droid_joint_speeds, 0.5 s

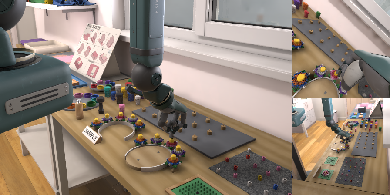R joints 14 55 126 -38 5, 496 -87 802, 2 5 -100, 95 -31 0, 0, tips 21 44 81, 17 47 124, 6 44 75. Torso joints 717. Camera -199 -489 1207, 77 55 -34, 58 -82 -1

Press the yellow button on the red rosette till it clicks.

[-0.03, -0.09, 0.07, 0.02, -0.01, 1.00, 0.000, 0.000, 0.000, 0.000, -0.005, -0.002, 0.000, 0.000, 0.000, 0.001]
